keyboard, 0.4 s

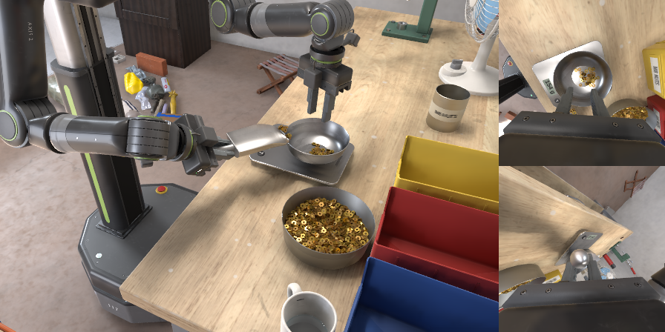R -49 540 699, 59 56 58, -34 -48 81, 17. L 156 507 793, 0 100 0, 63 0 -78, 33. Camera 644, 0 64 77, 100 0 0

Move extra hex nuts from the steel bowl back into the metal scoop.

R> a3 f2 s3 x17 L> d1 f3 q4 z3
